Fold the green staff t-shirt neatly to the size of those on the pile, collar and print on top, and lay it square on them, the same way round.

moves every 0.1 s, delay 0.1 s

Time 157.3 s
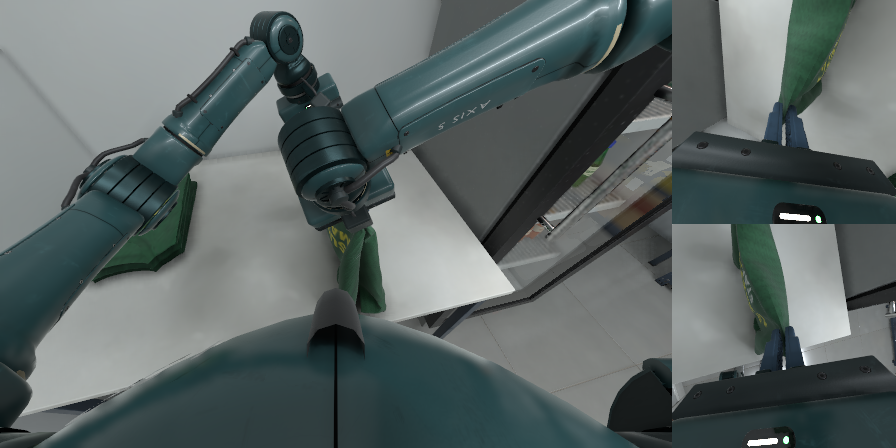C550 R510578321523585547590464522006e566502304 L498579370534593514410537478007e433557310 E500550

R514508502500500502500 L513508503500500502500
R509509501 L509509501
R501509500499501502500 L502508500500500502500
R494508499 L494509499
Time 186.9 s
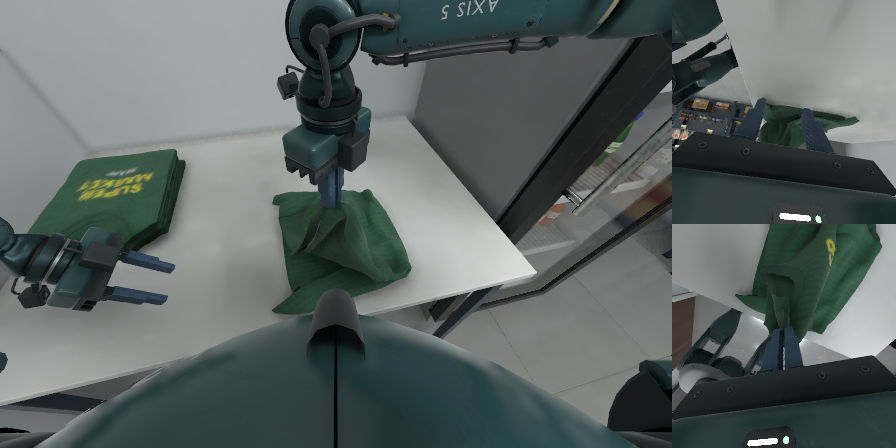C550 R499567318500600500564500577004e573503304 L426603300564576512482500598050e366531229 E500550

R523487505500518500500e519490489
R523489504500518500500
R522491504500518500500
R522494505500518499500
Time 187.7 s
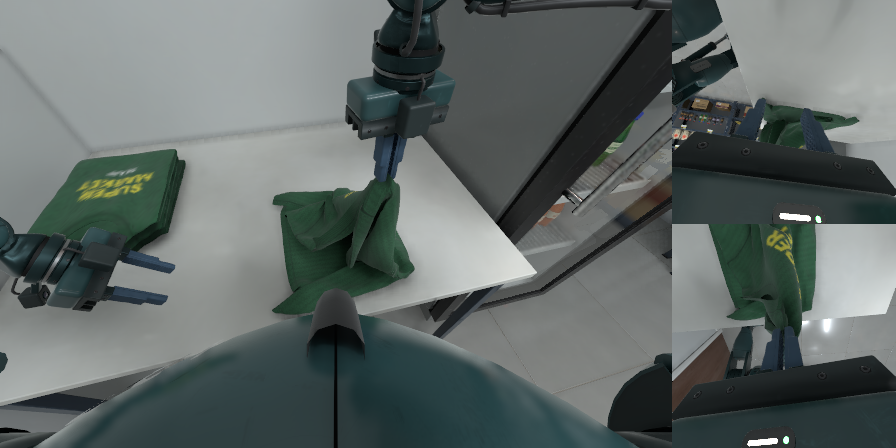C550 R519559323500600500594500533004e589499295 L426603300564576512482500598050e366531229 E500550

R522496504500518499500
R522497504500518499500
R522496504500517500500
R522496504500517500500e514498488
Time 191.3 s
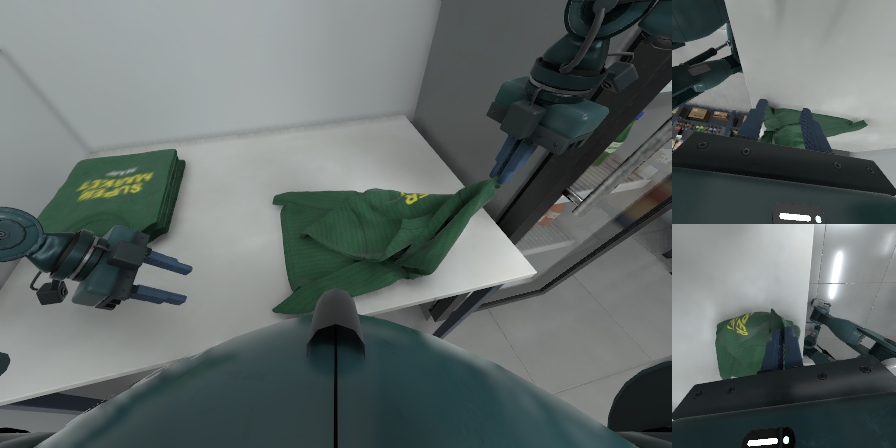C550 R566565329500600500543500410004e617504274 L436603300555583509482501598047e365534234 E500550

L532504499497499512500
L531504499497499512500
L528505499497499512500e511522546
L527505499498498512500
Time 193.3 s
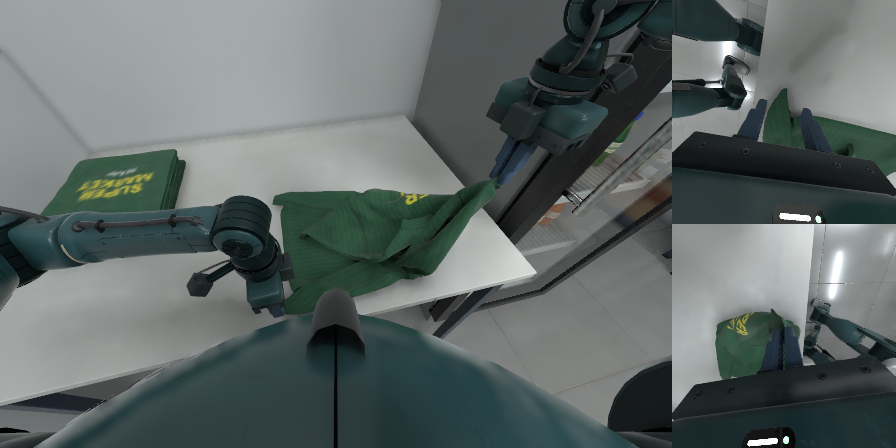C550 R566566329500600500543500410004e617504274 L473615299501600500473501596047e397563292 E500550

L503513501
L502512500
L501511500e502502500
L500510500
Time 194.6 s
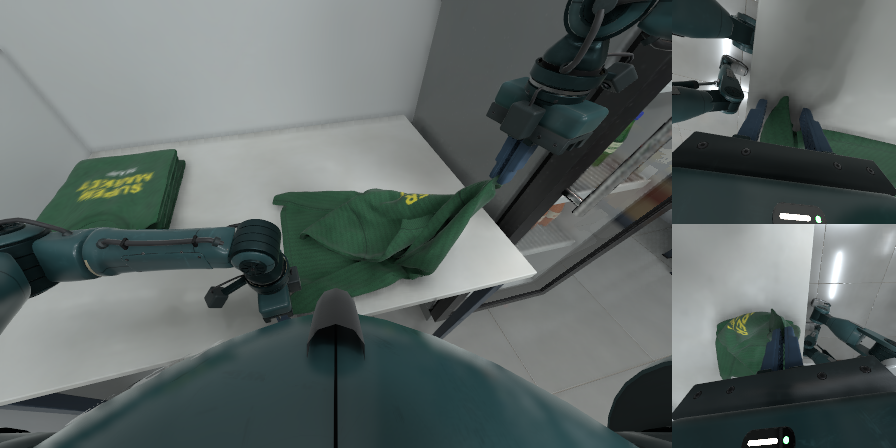C550 R566566329500600500543500410004e617504274 L474626299501600500474500596043e398567291 E500550

hold
L500500500500500500488
hold
hold
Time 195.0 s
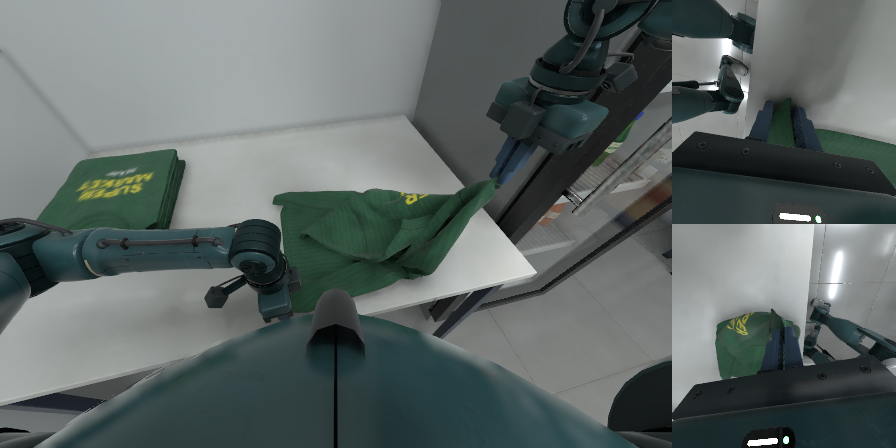C550 R566566329500600500543500410004e617504274 L474626299501600500474500596026e398567291 E500550

hold
L500500500500500500490
hold
hold
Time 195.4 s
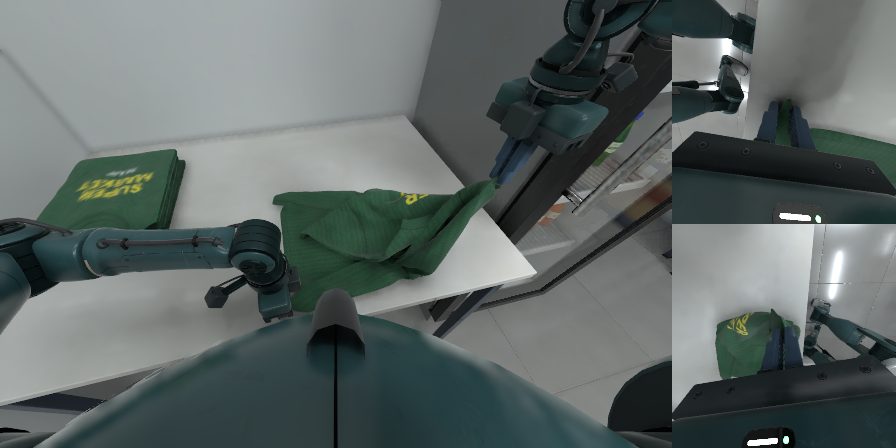C550 R566566329500600500543500410004e617504274 L474626299501600500474500596014e398567291 E500550

hold
L500500500500500500494
L500500500500500500494
hold
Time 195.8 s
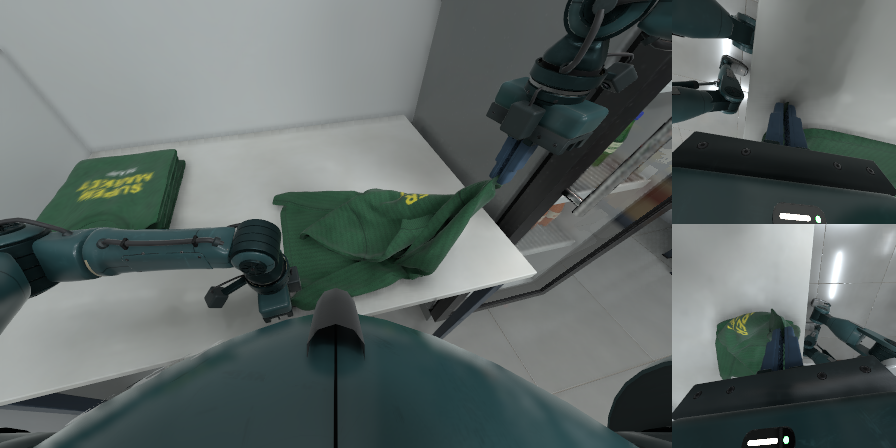C550 R566566329500600500543500410004e617504274 L474626299501600500474500596004e398567291 E500550

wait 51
L500496500500501500500
L500492501
L500488502500502500500
L499485502500504500500
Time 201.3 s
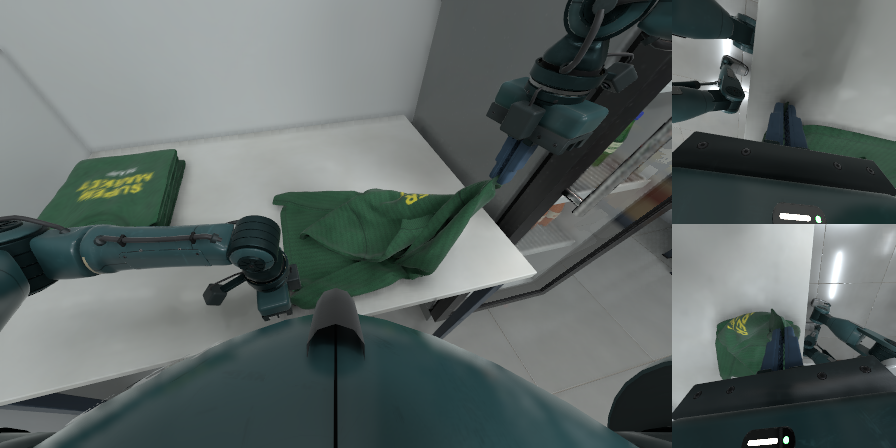C550 R566566329500600500543500410004e617504274 L474624299501600500475500597004e398567291 E500550

L499483504500505500500
L499483506500504500500
L499485507500504501500
L498487509500505501500
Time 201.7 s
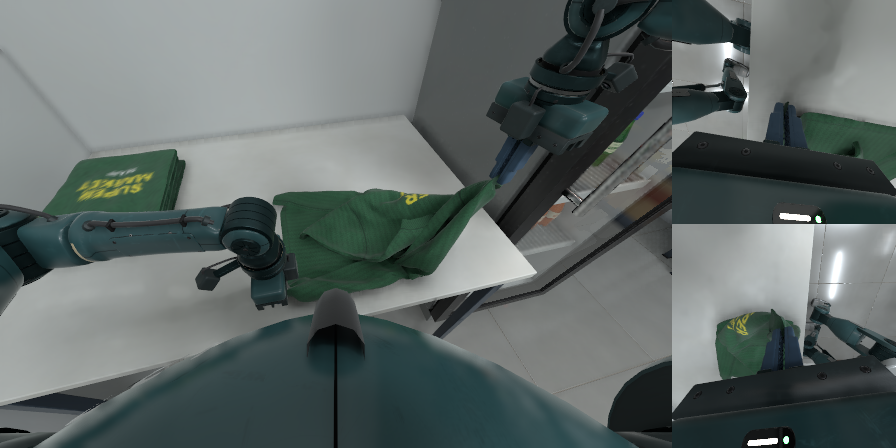C550 R566566329500600500543500410004e617504274 L473617301501600500481501598004e398563293 E500550

L498491511500507500500
L498494512500509500500
L499496515500511500500
L499496519500512500500
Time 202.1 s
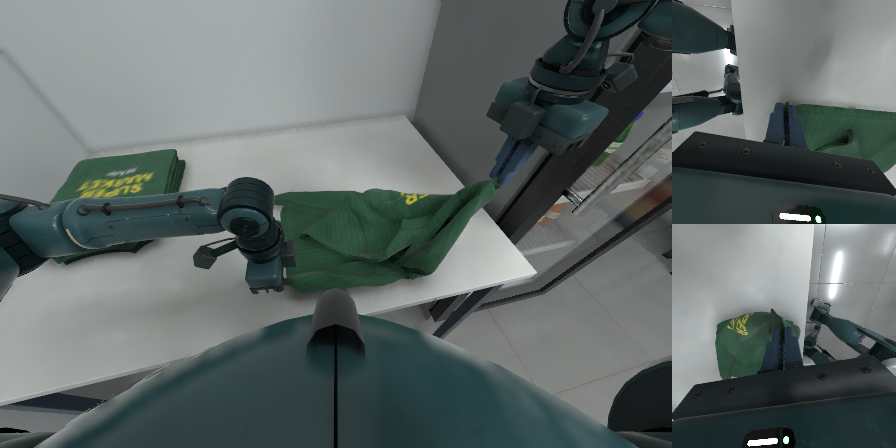C550 R566566329500600500543500410004e617504274 L473613306500600499493501600004e398560294 E500550

L499497521500512500500
L499498521500512500500
L500498520501512500500
L500499519501512500500
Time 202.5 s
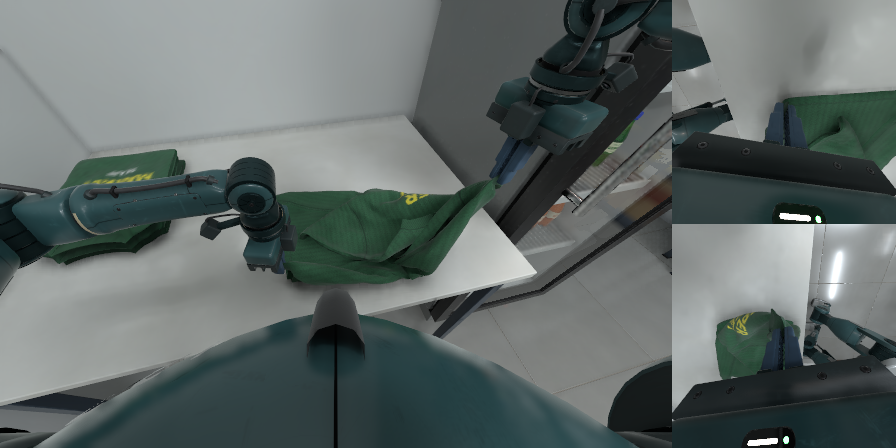C550 R566566329500600500543500410004e617504274 L472612315500600499511501599004e399558296 E500550

L500502516500511500500
L499505515500510500500
L499507515501510500500
L500508514501510500500
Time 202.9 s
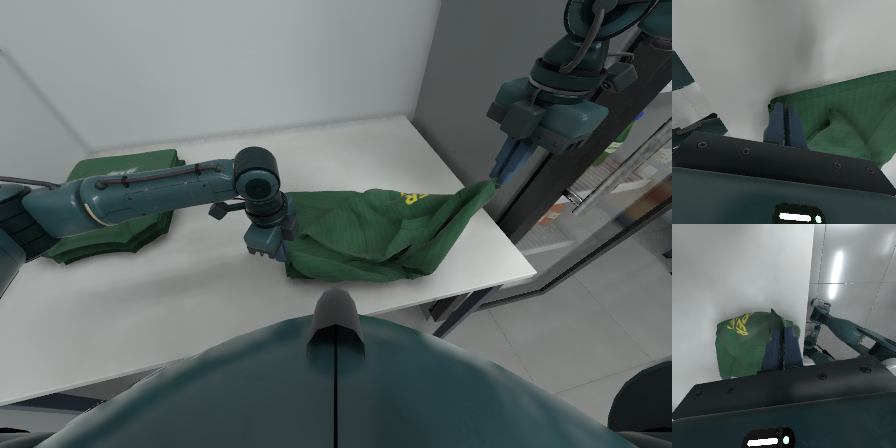C550 R566566329500600500543500410004e617504274 L472613322500600499527501596004e401557297 E500550

L500509511500509500500
L500509509500508500500
L500508507500506500500
L500506505501504500500
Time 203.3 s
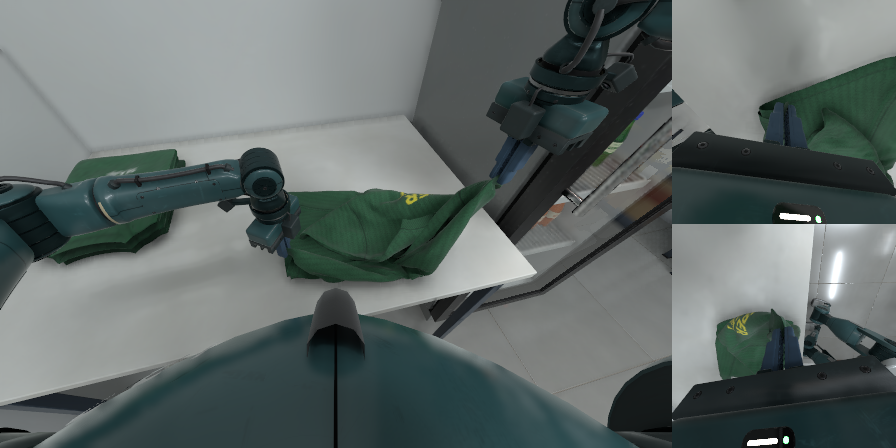C550 R566566329500600500543500410004e617504274 L472617327500600499539501592004e402558298 E500550

L500503503
L500501501500501500500
hold
hold
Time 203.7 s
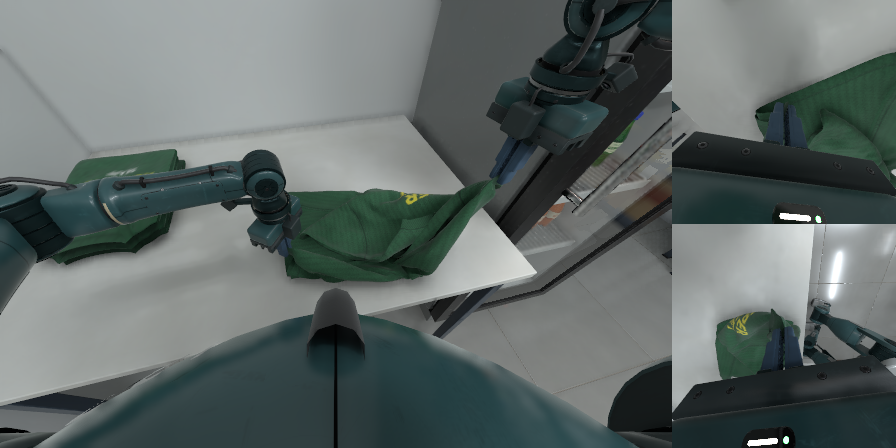C550 R566566329500600500543500410004e617504274 L472618328500600500542500591004e403558298 E500550

L500502495500498500500
L500504490500496500500
L501505490500496500500e497500498
L501504492500496500500
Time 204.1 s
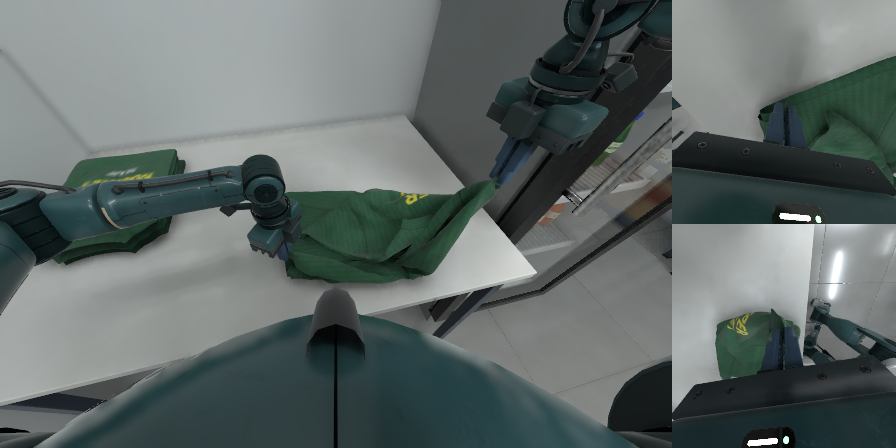C550 R566566329500600500543500410004e617504274 L472619325500600500539500592004e402559298 E500550

L500503495500496500500
L500502496500497500521
L500501498500498500500
hold
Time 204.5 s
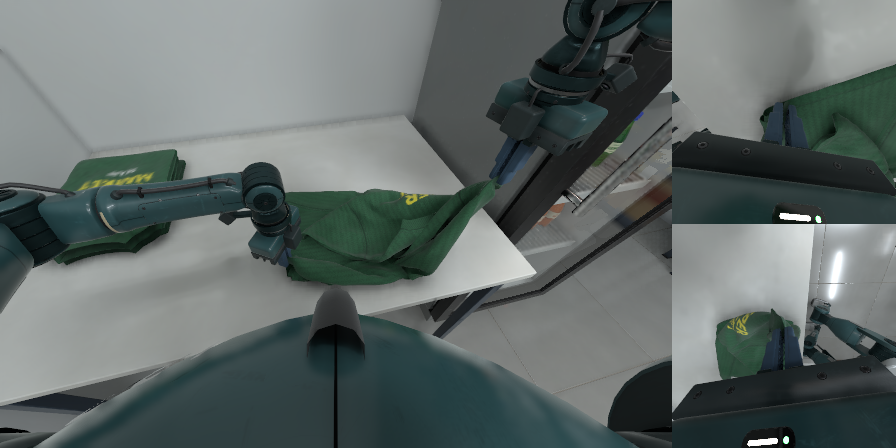C550 R566566329500600500543500410004e617504274 L473621323500600500534500594010e402559297 E500550

hold
hold
hold
L500499500500500500515
L498496499500497500500
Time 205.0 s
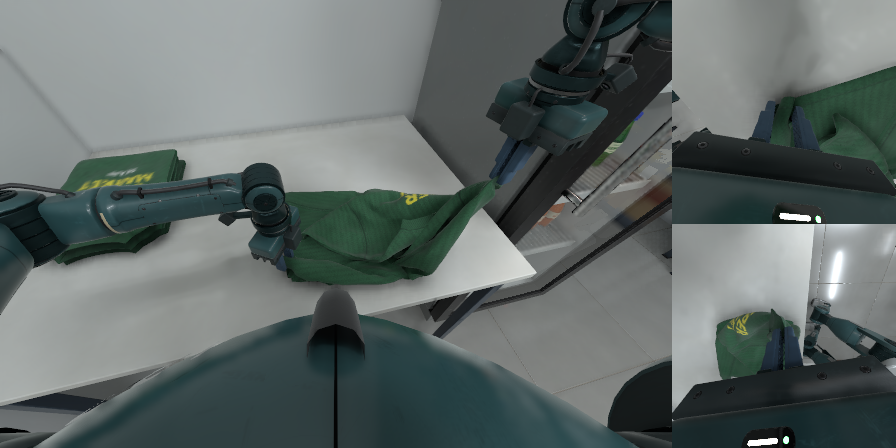C550 R566566329500600500543500410004e617504274 L472621323500600500534500594025e402559297 E500550

L495491498500495500500
L491486497500494500500
L489483496500494500500
L490484495500494500500
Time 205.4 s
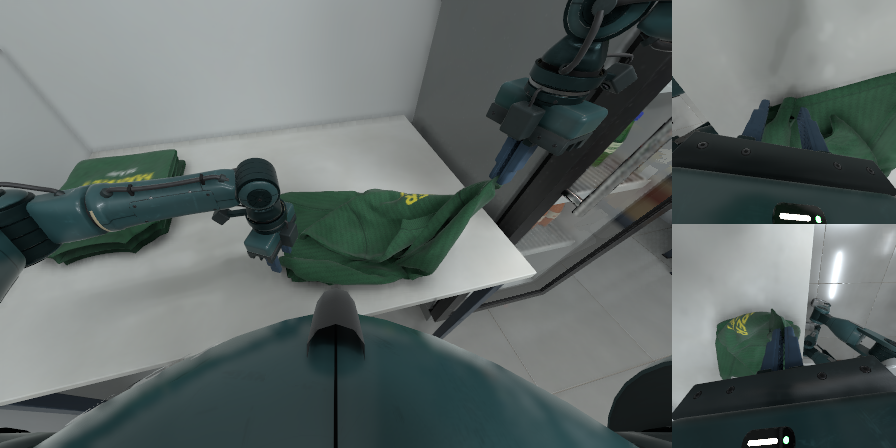C550 R566566329500600500543500410004e617504274 L470617322500600500528500596040e399558296 E500550

L493486495500494500520
L497489494499492500500
L500492493499489500500
L503494491500488500500
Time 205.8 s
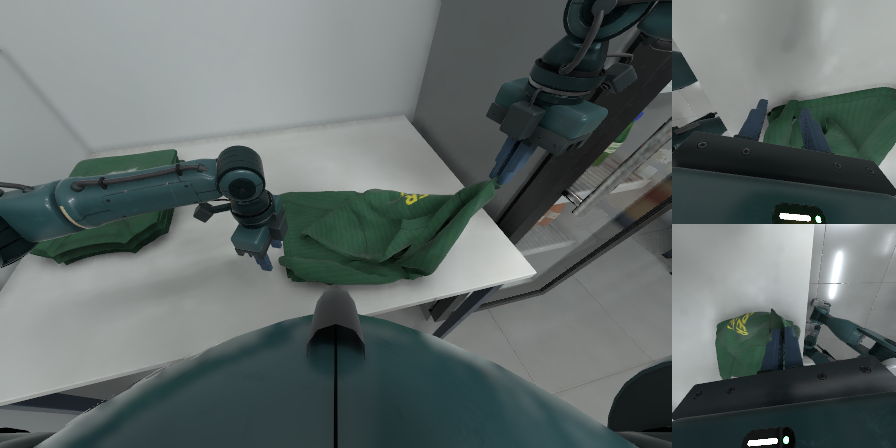C550 R566566329500600500543500410004e617504274 L467611320500600500518500598050e396555294 E500550

L504495488500488500500
L506495486500489500500
L508496485500489500500
L511497483499488500500
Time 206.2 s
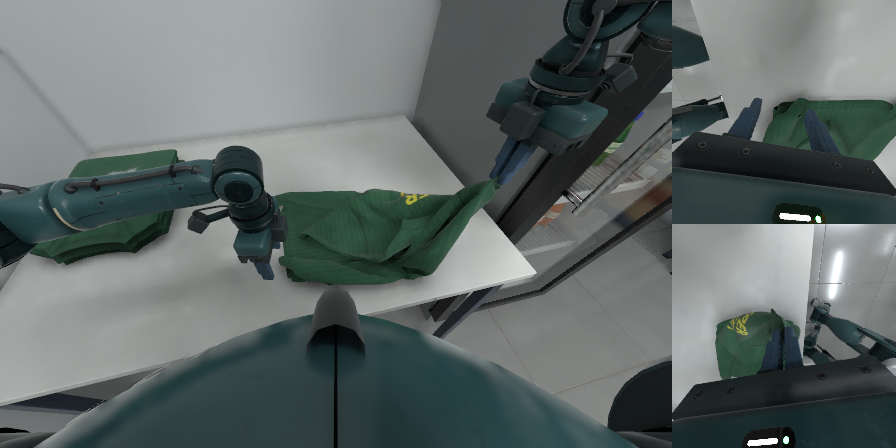C550 R566566329500600500543500410004e617504274 L469608315500600500500500600060e396556294 E500550

L511499483499489500500
L508500489500493500500
L502500496500498500500
L500500500
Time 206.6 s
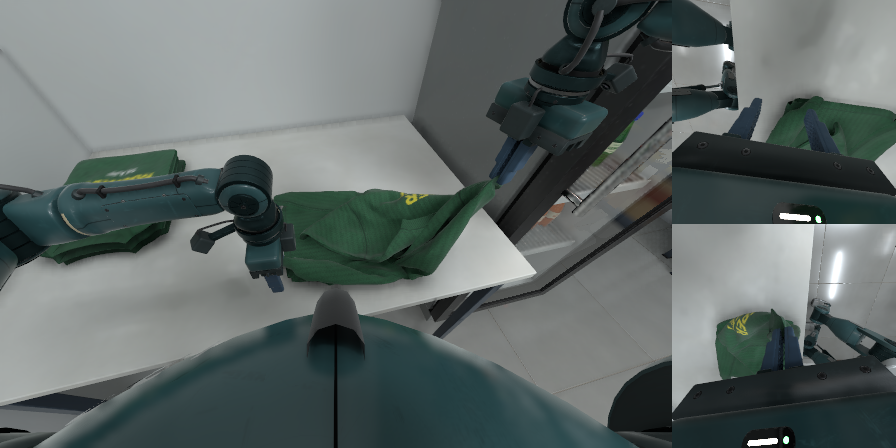C550 R566566329500600500543500410004e617504274 L473608309500600500486500599060e399557296 E500550

hold
hold
hold
L499501503500501500486
L498502507500502500500
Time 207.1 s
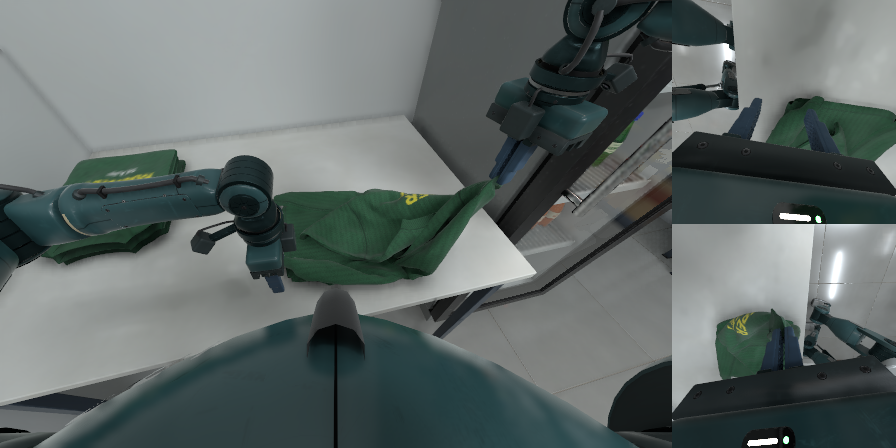C550 R566566329500600500543500410004e617504274 L473608309500600499486501599060e399557296 E500550

L496504511500503500500
L495505514500504500500
L493506517500505500500
L493506519500505500500
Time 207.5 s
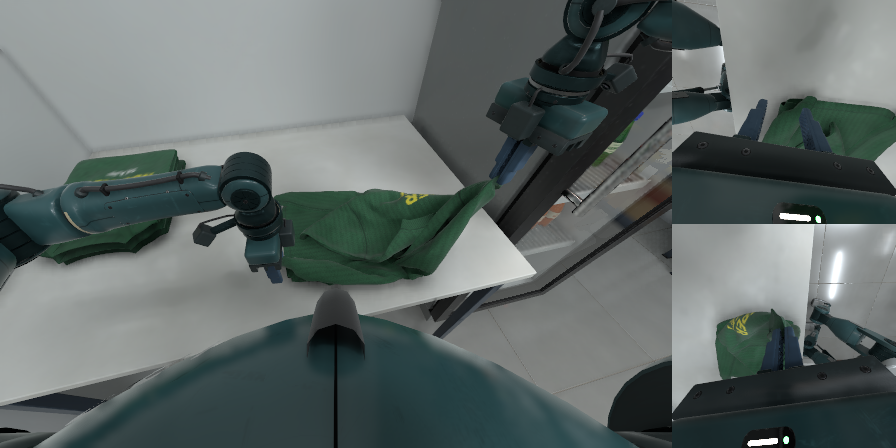C550 R566566329500600500543500410004e617504274 L472609313500600499490501599046e398557295 E500550

L493506519501505500500
L494506516501505500500
L496504512
L497503508500502500500
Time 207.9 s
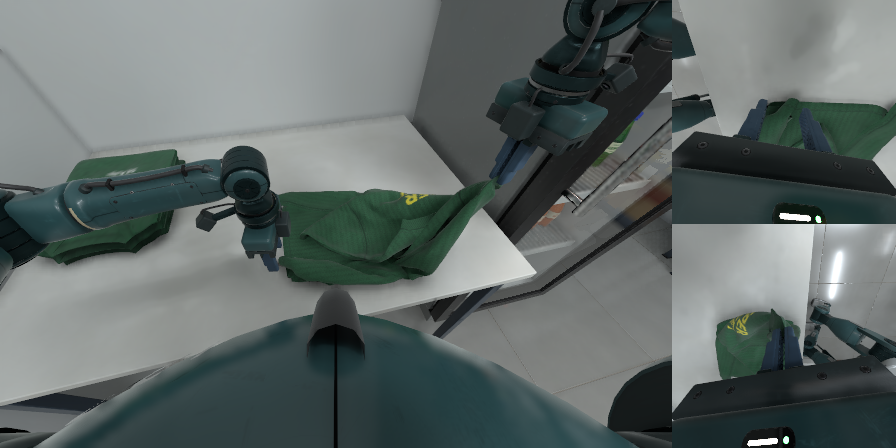C550 R566566329500600500543500410004e617504274 L469612321500600500498500600046e398557295 E500550

L499501504
hold
L500500500
hold
L500501500500501500492
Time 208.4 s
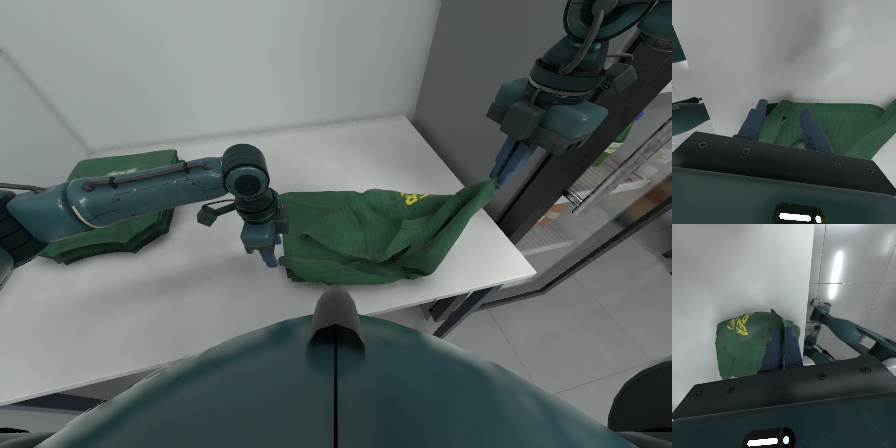C550 R566566329500600500543500410004e617504274 L468613323500600500499500600046e398557295 E500550

L503506502500503500500
L506512504500504500500e506502504
L506514504500505500500
L504514503500505500500
